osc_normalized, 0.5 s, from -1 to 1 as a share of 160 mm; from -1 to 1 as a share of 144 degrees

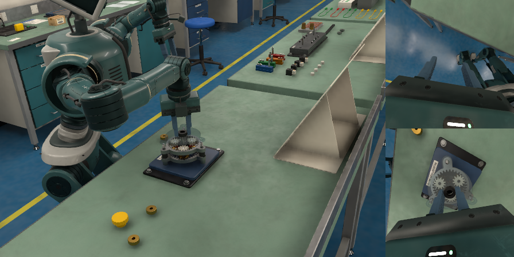R 339 -203 115, 0 11 -99, 99 14 1, 27. L 272 326 186, 19 -8 -98, -36 -93 0, 61. Base. Camera 427 -1245 669, -5 88 -46, 100 2 -6

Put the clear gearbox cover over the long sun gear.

[0.000, -0.001, -0.046, 0.000, 0.000, 0.000, 0.61, 0.000, 0.000, 0.000, 0.000, 0.000, 0.000, -0.11, 0.000, 0.000, 0.000]
